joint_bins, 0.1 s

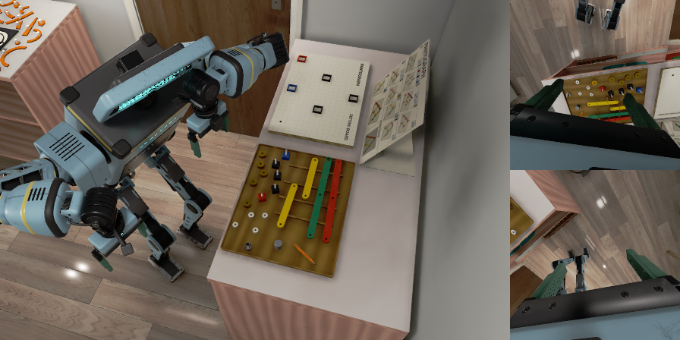R joints 19 125 30 118 126 -86 40, 394 -338 236, 0 0 -100, 0 -100 0, 110. L joints 150 20 -76 106 -57 103 -87, 364 39 293, 0 0 -100, 0 100 0, 110. Torso joints 345. Base. Camera 994 -494 1239, -39 45 -80, 78 62 -4

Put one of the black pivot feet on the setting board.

128 128 128 128 128 128 128 255 128 129 128 128 128 128 127 243 128 128 128 128
